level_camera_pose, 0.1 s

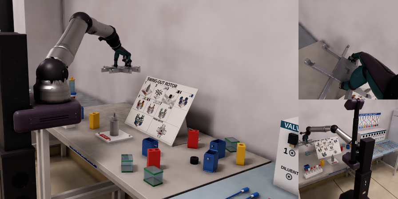R -154 291 2023, 0 100 0, 68 0 73, 74, tips 16 3 125, 24 91 125, 6 92 125, -10 43 56, -22 41 51. Base. Camera 589, 1 23 97, 100 -3 0
R462573756500600500568500573074t500500500i500500500m500500500r500500500l500500500 B500500500

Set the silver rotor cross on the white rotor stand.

R462572756500600500568500573059t502538495i499479499m500481497r500499500l501499501 B498497506
